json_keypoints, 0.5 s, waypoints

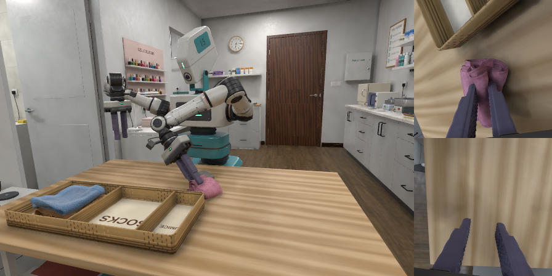R 400 -250 943, 0 0 -100, 100 5 0, 39. L 516 213 822, 12 64 -76, -14 -75 -65, 17. Base. Camera 1221 606 1137, -88 -43 -19, -44 90 -3
{"right": {"points": [399.7, -249.3, 1063.4, 370.1, -251.2, 943.4, 429.4, -248.1, 943.5]}, "left": {"points": [501.6, 136.2, 912.7, 513.4, 199.2, 809.6, 518.6, 226.6, 833.4]}, "base": [0.0, 0.0, 0.000]}

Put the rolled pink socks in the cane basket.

{"right": {"points": [399.8, -249.6, 1063.2, 370.2, -251.4, 943.2, 429.5, -248.2, 943.2]}, "left": {"points": [496.2, 157.3, 964.5, 506.1, 173.7, 839.6, 518.6, 243.5, 874.9]}}
